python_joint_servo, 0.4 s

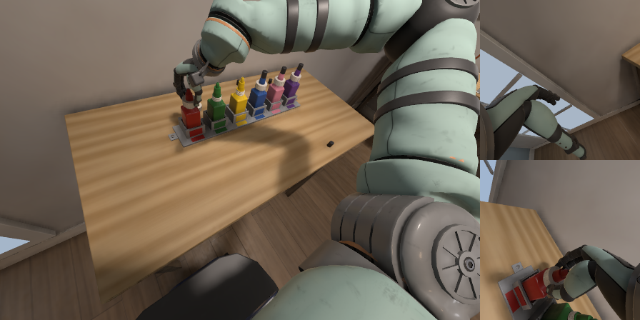R joints 127 79 -103 117 -116 59 -142, 562 -174 120, -1 0 -100, 94 33 -1, 28, tips 12 20 104, 18 61 105, 4 61 105. L joints 117 115 -61 120 131 -112 87, 441 387 285, 0 0 -100, -95 -30 0, 81, tips 13 10 103, 18 -89 104, 3 -90 105. Torso joints 119. Base. Camera 215 -47 407, 38 -41 -83, -53 -83 17
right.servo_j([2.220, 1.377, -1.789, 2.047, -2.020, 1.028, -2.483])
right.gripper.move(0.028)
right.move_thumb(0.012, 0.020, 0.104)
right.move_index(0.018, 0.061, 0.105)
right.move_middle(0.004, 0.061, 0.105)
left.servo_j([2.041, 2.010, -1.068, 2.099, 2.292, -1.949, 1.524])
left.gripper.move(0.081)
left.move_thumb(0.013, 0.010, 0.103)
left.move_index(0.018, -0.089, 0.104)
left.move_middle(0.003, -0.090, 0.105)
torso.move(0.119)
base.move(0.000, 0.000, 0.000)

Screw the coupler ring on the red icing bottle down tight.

right.servo_j([2.359, 1.123, -1.893, 2.007, -2.282, 1.622, -1.741])
right.gripper.move(0.013)
right.move_thumb(0.014, 0.037, 0.100)
right.move_index(0.017, 0.048, 0.102)
right.move_middle(0.004, 0.055, 0.104)
left.servo_j([2.044, 2.009, -1.065, 2.096, 2.297, -1.955, 1.526])
torso.move(0.118)
